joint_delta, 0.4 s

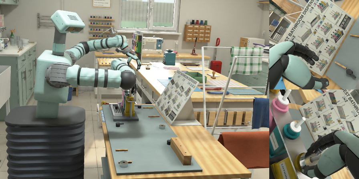R joints 90 26 -68 105 82 -98 100, 447 95 166, 0 0 -100, 89 46 0, 28, tips 11 17 104, 21 57 106, 5 59 106. L joints 66 91 -40 110 114 -79 43, 500 318 274, 1 -1 -100, -94 34 -1, 41, tips 13 -13 104, 20 -66 106, 6 -66 105. Torso joints 249. Base. Camera 156 -1682 631, 17 96 -24, 99 -17 5

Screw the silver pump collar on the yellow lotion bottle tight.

R564464446471570382766485t505518496i499492497m499491497 L502498499500499498503500t500500500i500500500m500500500 B500500500
